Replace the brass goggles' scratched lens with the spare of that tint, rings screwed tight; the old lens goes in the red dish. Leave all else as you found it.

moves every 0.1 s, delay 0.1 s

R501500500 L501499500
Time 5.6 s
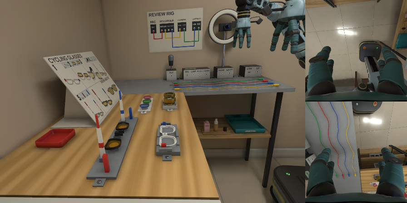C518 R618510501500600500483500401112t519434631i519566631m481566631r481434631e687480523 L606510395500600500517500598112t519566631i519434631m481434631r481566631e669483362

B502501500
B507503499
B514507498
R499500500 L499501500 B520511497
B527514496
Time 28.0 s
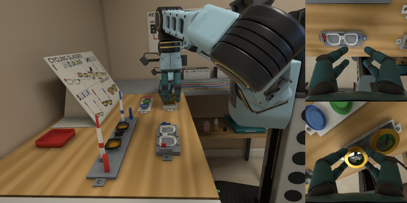C518 R515560446500600500547500588037t519474630i519527631m481528631r481472630e557501510 L512540386500600500508500600035t519526631i519475631m481475631r481526631e536504316

R501499501500429500500e494514504
R501500501500429500500
R501500501500429500500
R501500500500429500500
R501500501500429500500e495513502
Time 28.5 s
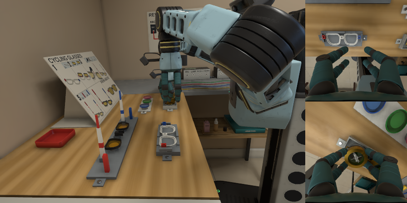C518 R515560446500600501445500583037t519473630i519527631m481527631r481472630e554508512 L512540386500600500508500600035t519526631i519475631m481475631r481526631e536504316

R501500501500429500500
R501499501500433500500
R501499501500453500500
R501500501500476500500
hold
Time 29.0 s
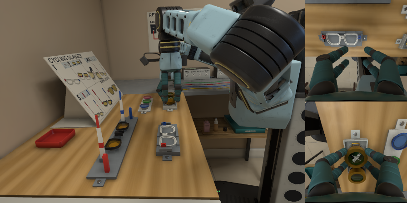C518 R515560446500600500400500506037t519473630i519527631m481527631r481472630e552513513 L512540386500600500508500600035t519526631i519475631m481475631r481526631e536504316

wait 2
Rt500508498i500486496m500485496r500514496
R501499501t500503499i500495499m500495499r500505499
Rt500499500i500501500m500501500r500499500
Rt500498500i500503500m500503500r500498500
Ri500502500r500498500
Rt500499500
R501498501500504500500
R501494501499524500500
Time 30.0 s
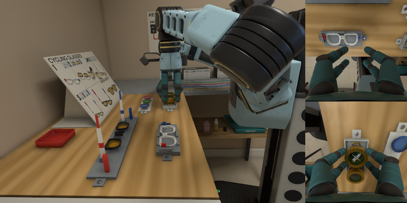C518 R515560446500600500400500503043t519471630i519530631m481531631r481470630e552514513 L512540386500600500508500600035t519526631i519475631m481475631r481526631e536504316

R501490500499547500500e505485498
R501491500500563500500
R501495500500569500500
R501498501500570500500t500499500i500501500
R501500501500570500500t499499500
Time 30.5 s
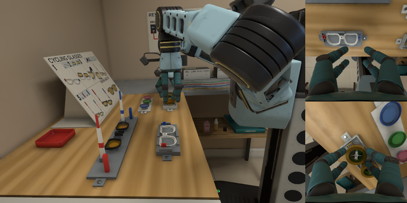C518 R515557446500600500430500572043t519470630i519530631m481531631r481469630e554509512 L512540386500600500508500600035t519526631i519475631m481475631r481526631e536504316

R501499501500570501500t499499501r500499501e507485497
R502499500500570500500
R502499500500570501500t500499501
R501499500500570500500m500501500e507484495
R501500500500570500500
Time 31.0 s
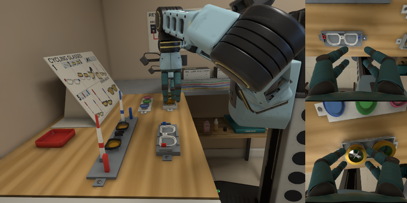C518 R516557446500600500529500596046t518469631i519531631m481531631r481468631e556503511 L512540386500600500508500600035t519526631i519475631m481475631r481526631e536504316

R501499500500570500500
R501499500500570500500e509483493
R501499501500570500500
R501500501500570500500
R501500501500570500500
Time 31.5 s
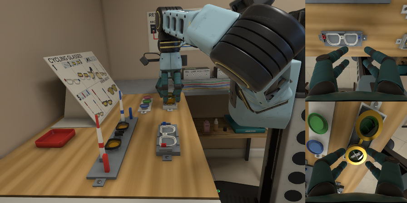C518 R515557446500600500598500521046t519468631i519531631m481531631r481468631e560495508 L512540386500600500508500600035t519526631i519475631m481475631r481526631e536504316

R501500501500569500500e511482488
R501499500500570500500
R501499500500570500500
R501499500500570500500
R501499501500570500500
